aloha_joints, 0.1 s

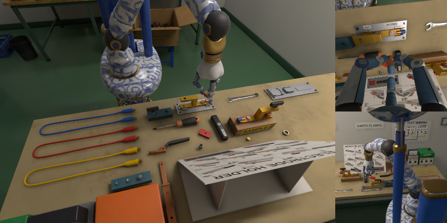R joints -83 28 -53 101 28 58 -34, 402 326 133, 7 8 -99, 58 81 11, 15, tips 0 -17 146, 13 7 146, -12 7 146. Torso joints 451. Base. Camera 812 68 583, -61 14 -78, 22 98 1
[-1.449, 0.492, -0.917, 1.756, 0.494, 1.017, -0.589, 0.10, 0.000, -0.017, 0.146, 0.013, 0.007, 0.146, -0.012, 0.007, 0.146, 0.451, 0.000, 0.000, 0.000]

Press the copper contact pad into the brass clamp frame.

[-1.401, 0.344, -0.876, 1.940, 0.413, 0.941, -0.975, 0.11, 0.000, 0.008, 0.131, -0.016, -0.010, 0.123, 0.017, -0.012, 0.122, 0.450, 0.000, 0.000, 0.000]
